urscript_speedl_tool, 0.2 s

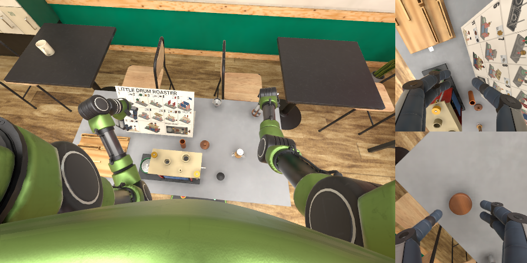R 383 890 547, 0 100 0, -58 0 -82, 69, tips 0 -44 145, 12 43 146, -12 42 146. L -320 713 367, 0 100 0, 49 0 87, 38, tips 0 28 145, 12 -27 146, -12 -27 146. Base. Camera 957, 0 91 40, 100 0 0

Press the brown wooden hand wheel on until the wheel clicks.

speedl(in_tool([-0.004, -0.001, 0.010, 0.00, 0.00, 0.00]), a=5) # right
rq_move(115) # right
set_thumb([0.000, 0.000, 0.000]) # right
set_index([0.000, 0.000, 0.000]) # right
set_middle([0.000, 0.000, 0.000]) # right
speedl(in_tool([0.000, 0.000, 0.000, 0.00, 0.00, 0.00]), a=5) # left
rq_move(178) # left
set_thumb([0.000, 0.000, 0.000]) # left
set_index([0.000, 0.000, 0.000]) # left
set_middle([0.000, 0.000, 0.000]) # left
set_base([0.000, 0.000, 0.00])
